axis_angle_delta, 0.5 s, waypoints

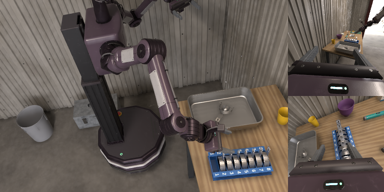R 491 -658 175, 74 1 -67, -15 -97 -18, 70. L 504 103 286, 39 -92 -7, -92 -39 -8, 110. Camera 231 -1191 1140, -4 66 -75, 98 -11 -14

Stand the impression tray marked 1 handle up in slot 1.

right position: 1.0 -1.9 -2.1; rotation: -0.90 0.03 0.44 11.8
left position: 0.0 0.0 0.0; rotation: -0.79 -0.60 -0.08 0.1
